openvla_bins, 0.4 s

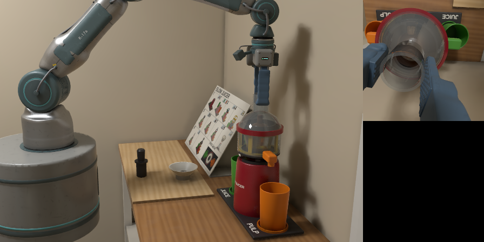R 229 -64 1289, 0 97 25, 4 -24 97, 46. Camera 610, 0 -97 -25

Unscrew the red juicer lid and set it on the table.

128 130 128 128 128 128 120
